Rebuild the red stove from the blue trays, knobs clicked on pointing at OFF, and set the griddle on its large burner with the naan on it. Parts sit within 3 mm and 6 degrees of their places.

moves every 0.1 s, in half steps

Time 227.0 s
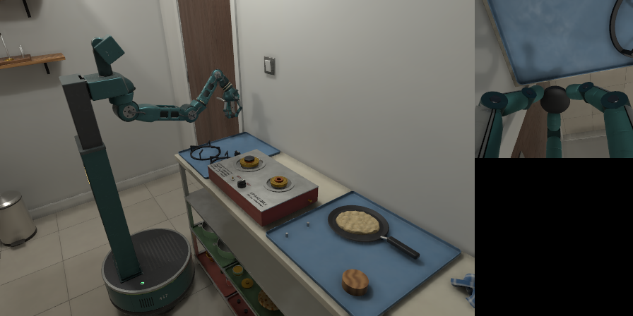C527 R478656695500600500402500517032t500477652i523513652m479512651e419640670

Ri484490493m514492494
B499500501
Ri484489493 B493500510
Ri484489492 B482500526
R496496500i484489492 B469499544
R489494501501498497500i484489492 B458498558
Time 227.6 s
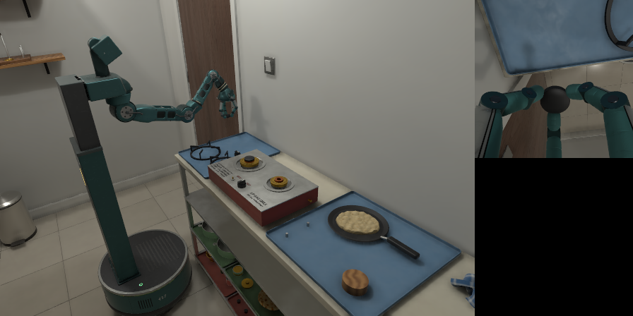C527 R467657701499600500401499511032t500477652i523513652m479512652e409640671

Ri484489492 B452497566
R495496498i485489492 B451497566
Ri485489492 B455497561
Ri485489492 B462498551
Ri485489492 B473499536
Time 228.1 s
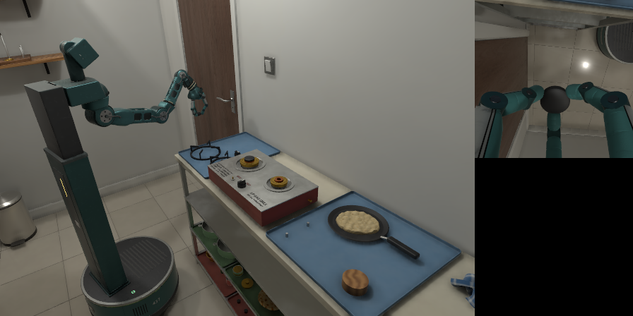C527 R423656715500600500401500487032t500477652i523513652m479512652e374640673

R504502500i485489492 B487500517
R507504501i485489492 B494500499
R510504502i485489492 B489500482
Ri485489492 B477500465
R497492490t500514494i485489492 B466501451
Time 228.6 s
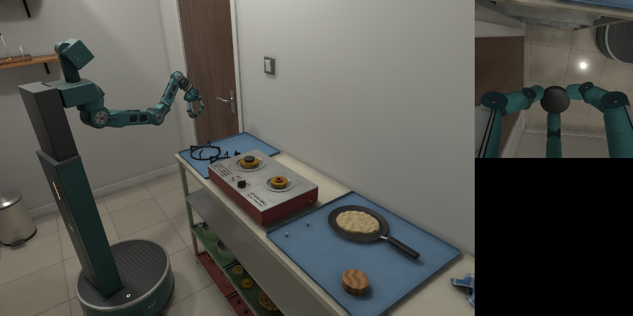C527 R421657708500600499401500489032t500477652i522513652m479512652e370640666

R494490487502502499500i485489492 B457502439
Ri485489492 B451503431
Ri485489492 B448503427
R501500502i485489492 B448503426
Ri485489492 B450503429
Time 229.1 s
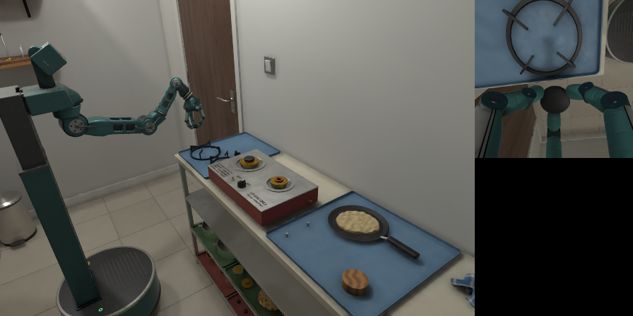C527 R426656659500600500401500514032t500477652i522513652m479512652e368640631

Ri485489492 B455503435
Ri485489492 B462502445
Ri485489492 B471502460
R501504506i485489492 B482501476
Ri485489492
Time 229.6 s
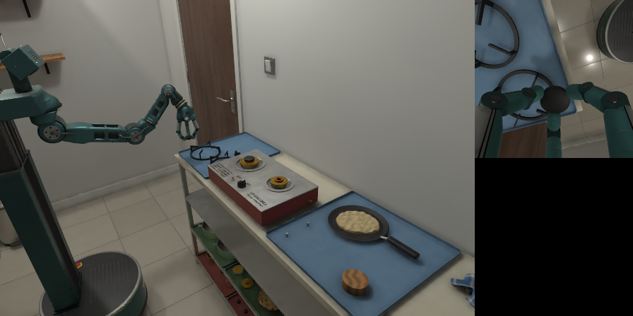C527 R423655623500600501405500532032t500477652i522513652m479512652e361640607

R502502508498498501500i485488492
Ri485488492
Ri485488492
Ri485488492
Ri485488492
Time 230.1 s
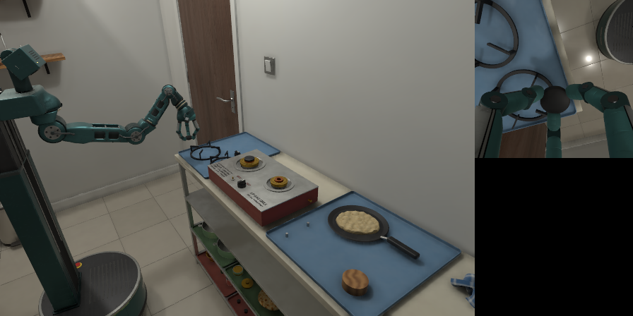C527 R423656625500600500405500531032t500477652i522513652m479512652e361640608

Ri485488492
Ri485488492
Ri485488492
R499500498i485488492
R499498498i485488492
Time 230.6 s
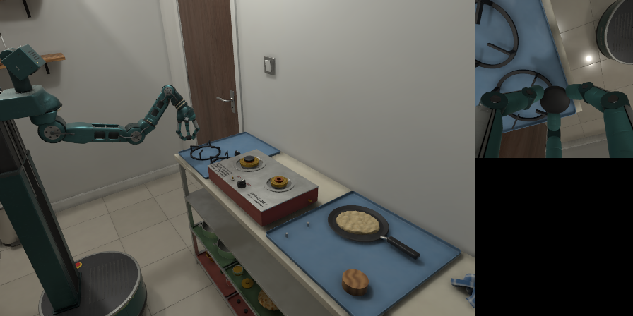C527 R423656625500600500405500531032t500477652i522513652m479512652e360640608

R500498500i485488492 B502500497
Ri485488492 B507500490
Ri485488492 B515500479
R504502498i486488492 B523499466
Ri486488492 B531499455
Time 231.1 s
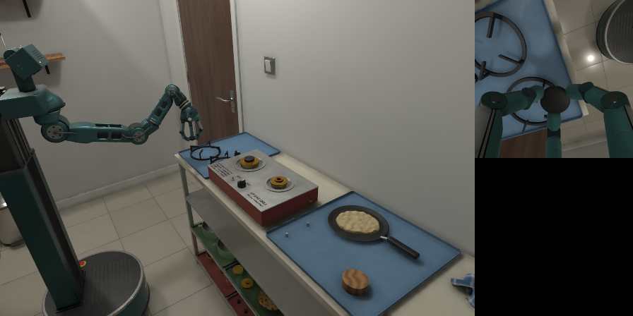C527 R430655619500600500407500536032t500477652i522513652m479512652e368640605

Ri486488492 B537498446
Ri486488492 B543497439
R503500496i486488493 B547497431
Ri486488493 B552496427
Ri486488493 B555496422
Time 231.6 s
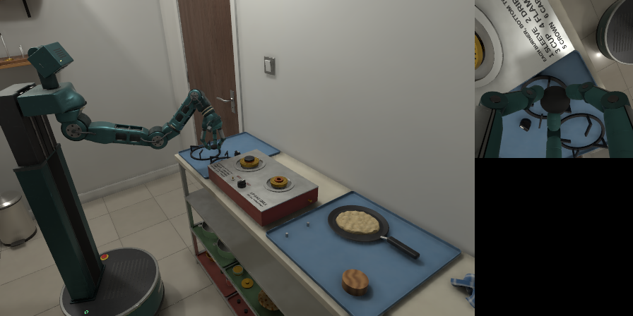C527 R461656586500600500417500556032t500477652i523513652m479512652e397640587

Ri485488492 B557495420
Ri485488492 B559495419
Ri485488492 B559495418
Ri485488492 B558495421
Ri485488492 B556495423
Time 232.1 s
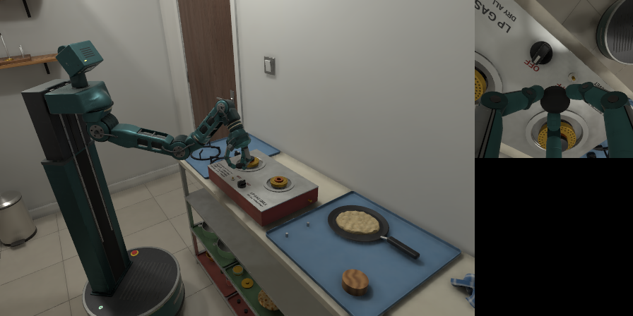C527 R489656535500600500437500578032t500477652i523513652m479512652e428640555

Ri485487492 B553496428
Ri485487492 B549496434
Ri485487492 B544497440
Ri485487492 B539497448
Ri485487492 B532498457
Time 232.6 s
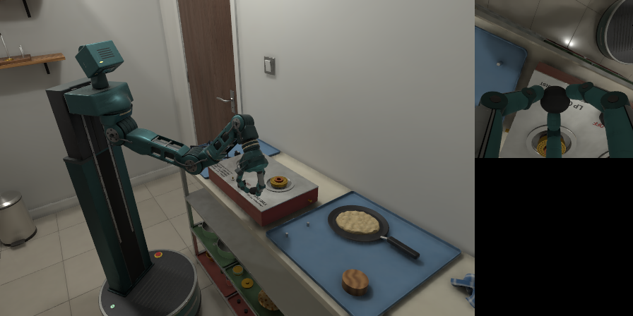C527 R500656488500600500458500591032t500477652i523513652m479512652e445640523

R499498503i485487492 B525498467
Rt501514494i485487493 B518498477
R498496505t501514494i485487493 B510499487
R498496505t501514494i485487492
Rt501514494i485487492
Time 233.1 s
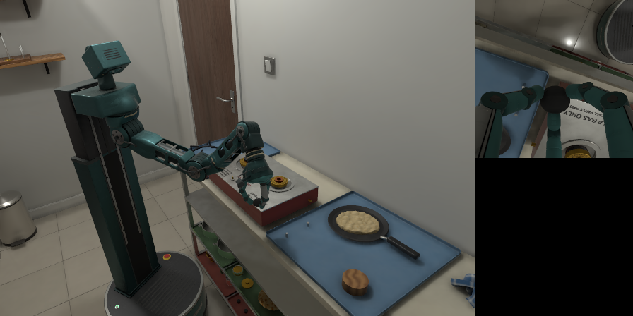C527 R502656474500600500465500594032t500477652i523513652m479512652e450640512

Rt501514494i485487492
Rt501514494i485487492m514493494
Rt501514494i485487492
Rt501514494i485487492
Rt501514494i485487492
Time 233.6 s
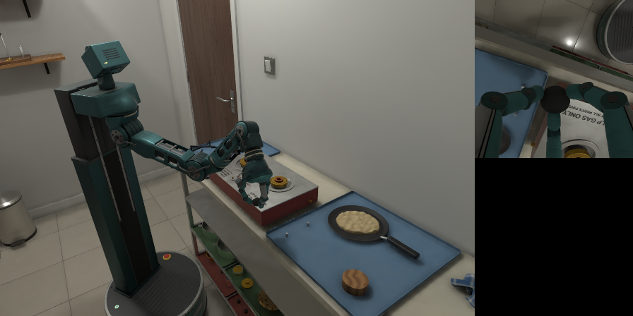C527 R501656474500600500465500594032t500477652i523513652m479512652e450640512

Rt501514494i485487492
Rt501514494i485487492
Rt501514494i485487492
Rt501514494i485487492m513493494 B500500500
R505500511500498500500t501514494i485487492m513493494
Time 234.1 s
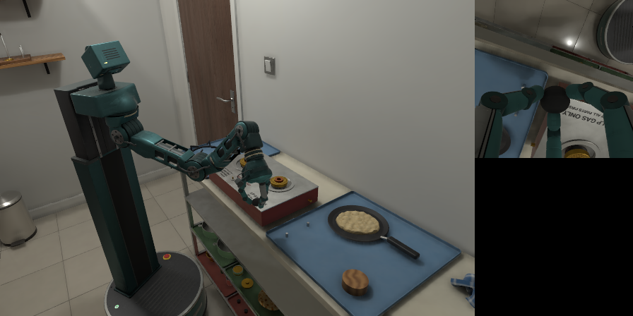C527 R501656474500600500465500594032t500477652i523513652m479512652e449640512

R510500524500496500500t501514494i485487492m513493494
R521502547500494500500t501514494i485487492m513493494
R532504569500490500500t501514494i485487492m513493494
R540504585500488500500t501514494i485487492m513493494
R543504590498486501500t501514494i485487491
